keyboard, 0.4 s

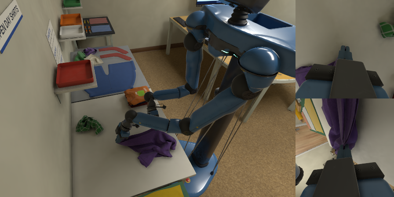R 85 955 727, 23 66 -72, -22 75 62, 4. L -163 954 627, -40 91 -13, -32 -1 95, 3. Base. Camera 1023, 2 68 73, 100 -3 0

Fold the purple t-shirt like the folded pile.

R> a6 f33 w23 i1 q1 l1 z2 L> a4 f33 w24 k4 q1 l1 x3
